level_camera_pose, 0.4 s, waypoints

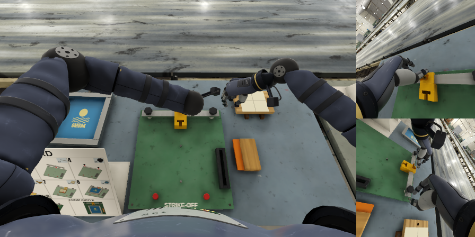R 201 567 388, 0 100 0, -97 0 26, 5, tips 15 33 125, 16 60 126, 6 44 74, -10 40 66, -22 39 60. L 0 603 401, -2 100 5, 45 6 -89, 11, tips 51 -49 118, 15 -98 124, 5 -52 106, -10 -41 86, -21 -38 68. Base. Head 2 60. Camera 705, 0 87 50, 100 0 0
R550642347500600500403500526005t500500500i500500500m500500500r500500500l500500500 L500651350498600505545506411011t500500500i500500500m500500500r500500500l500500500 B500500500 E500500

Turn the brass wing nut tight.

Ri500501500r500500501l500500501 L500651350498600505545506411026t508447457i512458476m500405502r492397513l480418519 E499499
